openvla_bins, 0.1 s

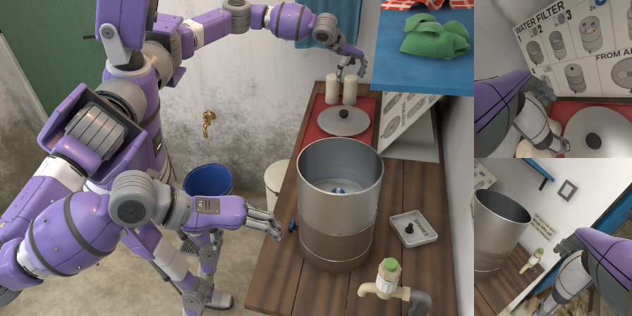R 14 143 701, 42 66 62, 90 -36 -23, 96, tips 15 -12 123, 21 106 124, 4 106 125, -13 107 122. L 401 -291 1357, 9 74 67, -94 28 -18, 68, tips 15 -5 124, 24 -88 126, 6 -89 125, -10 -40 66. Base. Camera 921, -12 -74 -66

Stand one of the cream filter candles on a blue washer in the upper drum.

128 128 128 128 128 128 255 128 128 128 128 128 128 128 128 128 128 128 128 134 120 144 127 125 122 182 128 128 128 128 128 128 128 128 128 128 128 128 128 128 128
